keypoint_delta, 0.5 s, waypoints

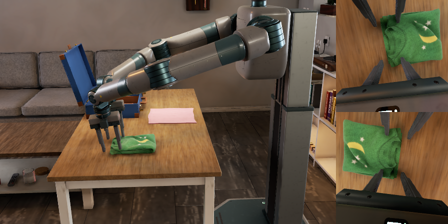R -270 669 1663, 12 98 -14, -99 12 -3, 62. L -268 670 1525, 12 98 14, 99 -13 2, 61. Base. Camera 701, -1 32 95, 100 2 0

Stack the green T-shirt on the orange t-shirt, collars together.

R501514501 L498514500502499499502501499 B500500500
